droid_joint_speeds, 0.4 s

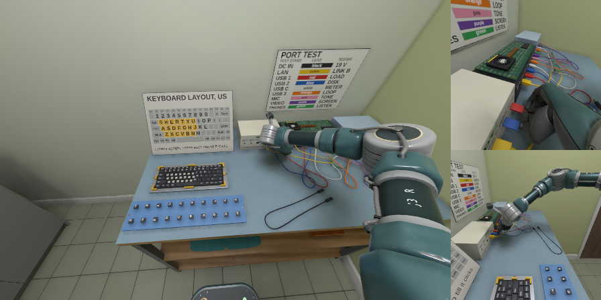R joints 91 41 -117 83 -130 79 -22, 660 -315 40, 47 -1 -88, -5 -100 -1, 0, tips 18 38 106, 18 57 108, 6 43 74, -10 40 66, -22 39 59. Torso joints 669. Base. Head -4 45. Camera 130 -9 573, 71 -5 -71, -7 -100 0

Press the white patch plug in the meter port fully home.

[0.03, -0.02, -0.05, -0.01, 0.03, -0.03, -0.02, 1.00, 0.000, 0.000, 0.000, 0.000, 0.000, 0.000, 0.000, 0.000, 0.000, 0.000, 0.000, 0.000, 0.000, 0.000, 0.000, 0.001, 0.000, 0.000, 0.000, 0.00, 0.00]
